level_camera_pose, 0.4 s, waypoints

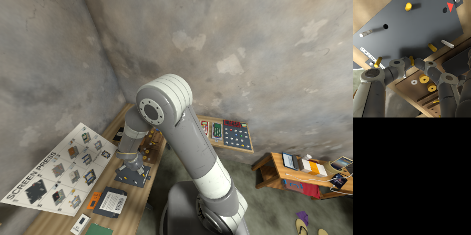R -251 784 280, -8 99 9, -62 -12 77, 5, tips 0 -15 176, 30 111 168, 0 13 178, -30 111 168. Base. Camera 832, 0 74 67, 100 0 0
R437696320492599509438488577005t500500500i500500500m500500500r500500500 B500500500

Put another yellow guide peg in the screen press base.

R437696320492599509438488577015t500495500i500501499m500505500r500501499
